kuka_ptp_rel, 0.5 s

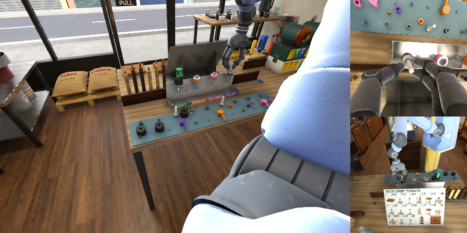R joints -9 124 -22 79 -63 45 20, 521 -930 982, 2 11 -99, 42 90 10, 21, tips 0 -22 177, 15 23 178, -15 20 178. Torso joints 550. Base. Camera 114 -68 1373, 54 -52 -66, -70 -71 0

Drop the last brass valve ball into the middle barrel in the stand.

PTP_REL {A1 0.26, A2 1.25, A3 -0.10, A4 -0.48, A5 -0.81, A6 1.42, A7 -0.69}
GRIP(20.5)
